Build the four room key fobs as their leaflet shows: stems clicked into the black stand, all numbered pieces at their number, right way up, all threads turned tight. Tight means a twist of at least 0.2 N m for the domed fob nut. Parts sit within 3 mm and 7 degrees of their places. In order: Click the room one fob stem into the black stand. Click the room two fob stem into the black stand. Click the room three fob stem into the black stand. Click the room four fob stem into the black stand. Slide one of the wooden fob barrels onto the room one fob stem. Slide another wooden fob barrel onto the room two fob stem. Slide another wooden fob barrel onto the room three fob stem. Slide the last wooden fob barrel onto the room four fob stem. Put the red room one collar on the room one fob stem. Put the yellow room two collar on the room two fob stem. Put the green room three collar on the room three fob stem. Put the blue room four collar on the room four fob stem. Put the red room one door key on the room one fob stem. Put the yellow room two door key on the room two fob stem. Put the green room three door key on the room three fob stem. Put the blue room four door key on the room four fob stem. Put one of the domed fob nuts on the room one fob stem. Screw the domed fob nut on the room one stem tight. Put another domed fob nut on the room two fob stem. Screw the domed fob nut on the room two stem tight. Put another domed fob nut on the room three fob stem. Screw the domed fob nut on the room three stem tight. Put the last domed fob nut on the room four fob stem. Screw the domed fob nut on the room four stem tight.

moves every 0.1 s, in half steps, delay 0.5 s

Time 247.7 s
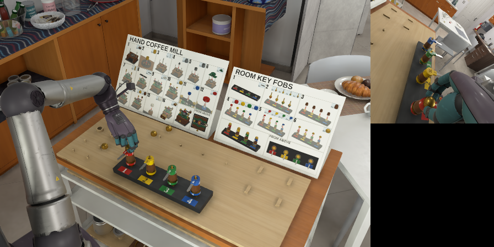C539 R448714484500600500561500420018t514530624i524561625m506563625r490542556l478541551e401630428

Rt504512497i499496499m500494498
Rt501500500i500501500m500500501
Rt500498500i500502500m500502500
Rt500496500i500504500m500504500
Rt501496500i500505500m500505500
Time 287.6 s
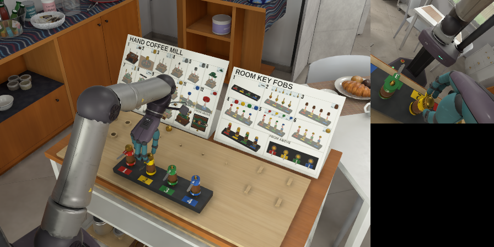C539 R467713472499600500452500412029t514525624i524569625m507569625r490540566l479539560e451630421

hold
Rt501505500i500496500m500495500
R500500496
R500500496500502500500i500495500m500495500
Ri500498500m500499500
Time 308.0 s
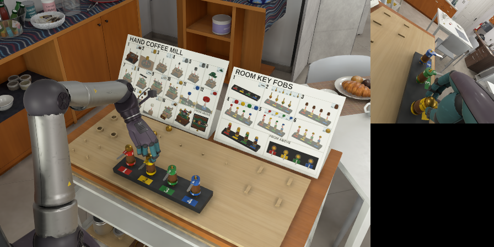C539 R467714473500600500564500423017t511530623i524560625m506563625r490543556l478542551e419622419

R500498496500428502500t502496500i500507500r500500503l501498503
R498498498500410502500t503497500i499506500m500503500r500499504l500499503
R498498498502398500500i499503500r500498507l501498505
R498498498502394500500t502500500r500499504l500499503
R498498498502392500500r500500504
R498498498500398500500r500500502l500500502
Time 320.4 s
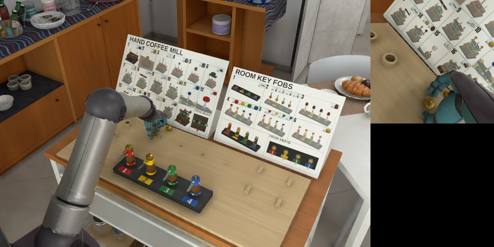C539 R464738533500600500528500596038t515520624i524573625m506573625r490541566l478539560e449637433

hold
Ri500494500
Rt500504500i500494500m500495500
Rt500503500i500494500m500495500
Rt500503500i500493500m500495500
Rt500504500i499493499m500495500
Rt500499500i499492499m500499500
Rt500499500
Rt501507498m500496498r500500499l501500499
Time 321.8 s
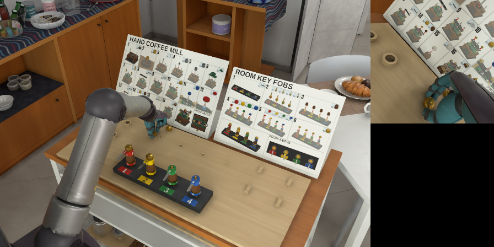C539 R464738533500600500528500596022t515526625i524562626m506563626r490541566l478539560e448637433

R512432460500470500500r500500497l500501498
R521424437500448502500i498490497r500500497l501501498
R523426425500430502500
R523432423500418502500r500501497l500501498
R523438425502410502500
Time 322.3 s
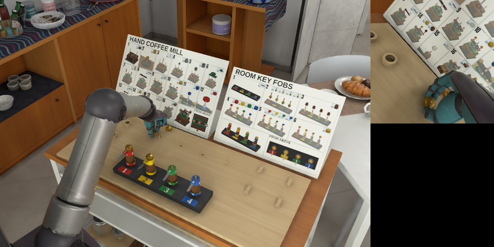C539 R464737533500600500528500596018t516529624i524561626m507562625r490541562l479539556e449636431

R523444425502406502500
R525450425502404502500r499501499l500501498
R525456425502404502500
R523462425500404502500
R523466425500402502500r500501499
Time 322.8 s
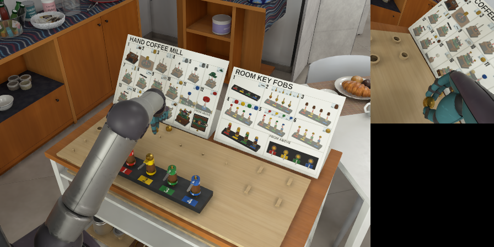C539 R468723520500600499484501599018t516529624i524561626m507562625r491541558l479541553e473638410

R523470425500402502500
R523474425498402502500e525550523
R523476425498404502500e517542529
R523478423498404500500e511532529
R524480419498404500500
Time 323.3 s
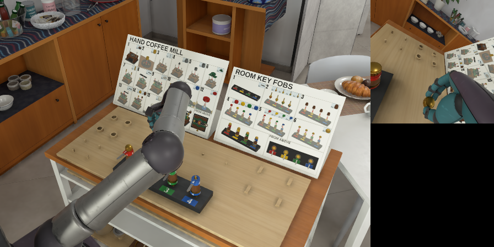C539 R473713504501600500424500565018t516529624i524561626m507562625r490542556l478542551e488651402

R524482415498404500500
R526486413498408500500
R526490411498414500500e480464491
R528498401496422500500e457424478
R529504397496430500500e447410468
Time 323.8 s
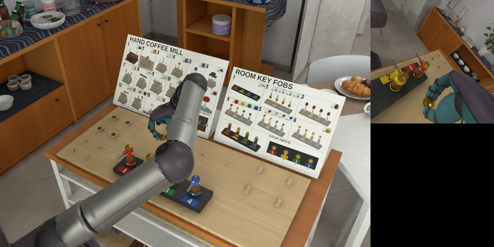C539 R478707488500600501400500499018t516529624i524561626m507562625r490543556l478542551e492658405

R524516419498452500500e463438470
R514524449e485472481
R507522476
hold
hold
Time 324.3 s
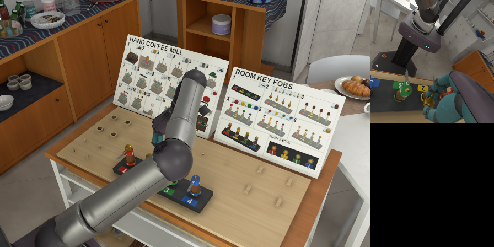C539 R484706469500600501421501439018t516529624i524561626m507562625r490543556l478542551e487649401

hold
hold
hold
hold
R498498500
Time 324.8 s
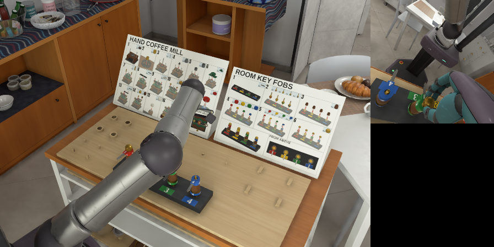C539 R486709460500600500431500427018t516529624i524561626m507562625r490543556l478542551e485645398

hold
hold
R498500498
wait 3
R498506498
R498512498
R498516498
R498514498
R500514498
R500512498
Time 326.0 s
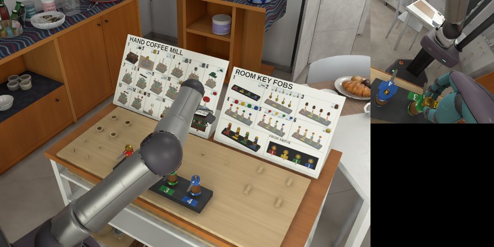C539 R486709461500600500431500427018t516529624i524561626m507562625r490543556l478542551e485645398

hold
hold
R498502498500530500500
R498502498500564500500
R498502498500602500500
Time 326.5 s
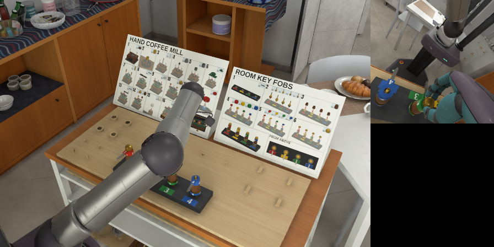C539 R486713461500600500431500427018t516529624i524561626m507562625r490543556l478542551e486646399

R500502498500624500500t500519494i498492497m499492497
R500502498500638500500
R500502498500644502500
R498502498502646502500
R500500498502646500500
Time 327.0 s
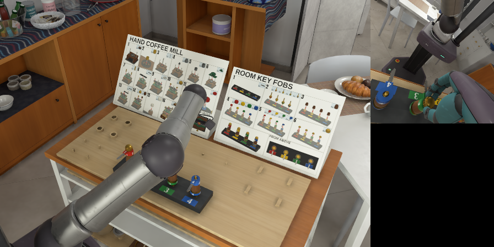C539 R486713461500600500417500444018t516528624i524561626m507562625r490543556l478542551e486645394

R500500500502646500500
R500502500500646500500
R500502498500646500500
R500502498500642500500
R500502496502626498500
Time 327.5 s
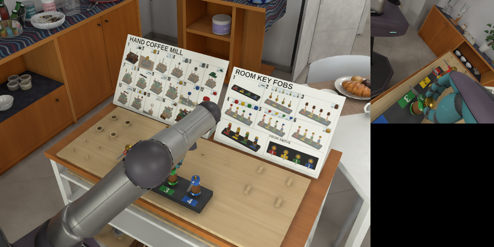C539 R486713461500600500409500541018t514529624i524561625m506562625r490543556l478542551e474632376

R500502496502610498500
R500502496500596498500
R500502496500582500500t503519495
R498502498500568500500
R498502498500558500500
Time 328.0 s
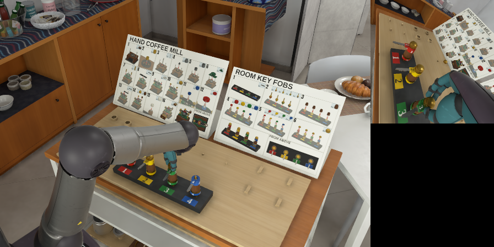C539 R486713461499600499491501600018t514529624i524561625m506562625r490543556l478542551e443616374

R498502498500554500500
R498502498500552500500
R498502496500554498500
R498502496498558498500
R500502498498562498500
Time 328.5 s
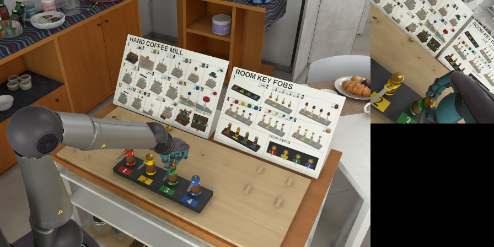C539 R486713461499600500553501585018t514529624i524562625m506563625r490543556l478542551e426613380

R500502498500564500500t503517494i499490497m500489496
R500502498500568498500
R500502498500590500500
R500502498498614500500e561514565
R500502498498634500500
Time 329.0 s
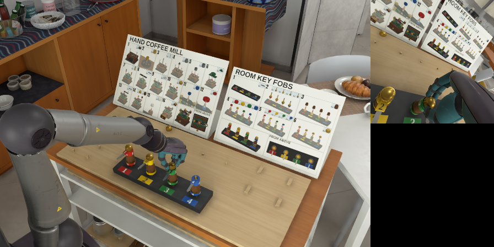C539 R486713461499600500582501557018t514530624i524562626m506563625r490543556l478542551e425613381

R500502498498642498500
R500502498496644498500
R498502498496644500500
R498502498496644500500
R498502498498644500500e563550577
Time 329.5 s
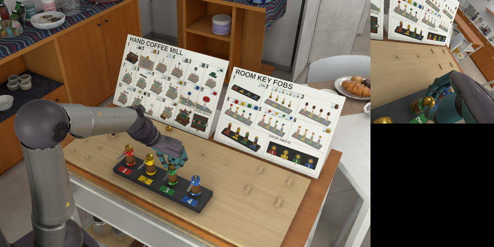C539 R486713461499600501600501495018t515530624i525562625m507563625r490543556l478542551e434615390

R498502498498644500500e549546566
R498502496498640502500e519538565
R498500498498620502500e493528560
R500500498500594502500e480520551
R500502498500574500500e464516552
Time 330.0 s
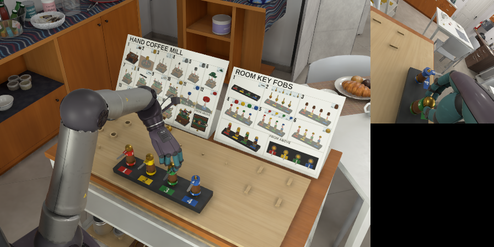C539 R486713461500600501544501410018t515529624i525561625m507562625r490543556l478542551e448623410

R500502498500566500500e445522566
R500500498500554500500e441526567
R500500498500536500500
hold
R500500498t503520494i498493498m499491497
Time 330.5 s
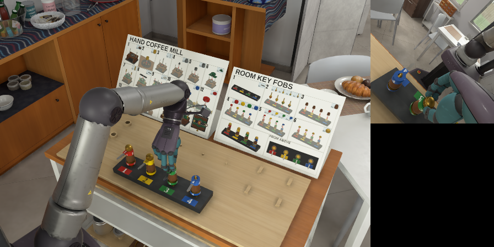C539 R486713461500600500458500409018t515529624i525561625m507562625r490543556l478542551e447629422

hold
hold
R500500498500496500500t501512497i499495499m500495498
R500498498500488500500t500502500i500499500m500499500
R500498498500466500500t499498500i500501500m500502500
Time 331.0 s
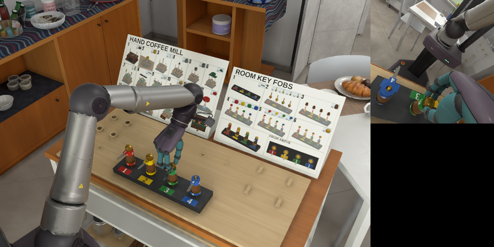C539 R486713461500600500433500426018t515529624i525561625m507562625r490543556l478542551e440632430

R500500498502438500500t499496500i500503500m500504500
R500500498502404500500t499495499i500507499m500506499r500499501l500499501
R498498498500378500500t499496500i499508499m501506500r500497503
R498496498500362500500t500499500i499505499r500498506l500499504
R498496498500354500500i499501500m500501500l501497505
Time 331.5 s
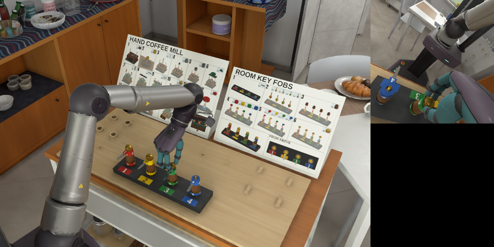C539 R486713461500600500436500424019t516528624i525562626m506562626r490543556l478542551e439632430

R500498498500352500500r500500503l501498506
R500498498500352498500r500500502l500500503
R500498500500352498500r500500502l500501503
R498498500500352498500r500500502l500500502
R498498498500352498500r500500502
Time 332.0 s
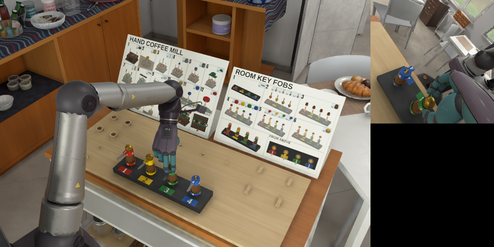C539 R486713461499600501509501400031t515523624i524570625m507570625r490540560l478541553e430625423

R496498496500356498500r500500502
R496498496502376498500r500500502
R498498496502400498500
R498498498502418500500
R500498498502426500500
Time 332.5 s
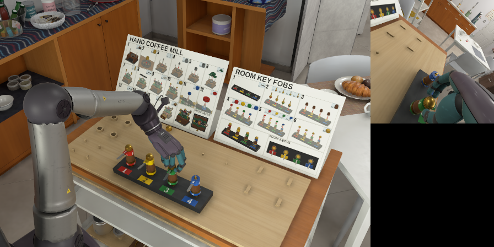C539 R486713461499600500593501463030t515524624i524569625m506569625r490540564l478539559e424615399

R500498496502434500500
R502496496502442498500
R502498496502448498500
R502498498500450500500
R502498498500450500500
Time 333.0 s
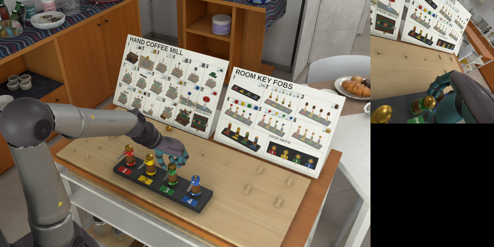C539 R486713461499600499590501543030t515524624i524569625m506569625r490540566l478539559e421613384

R500498498500448500500
R500500498502442500500
R500498500502436500500
R500498502502430500500
R500498500502426500500
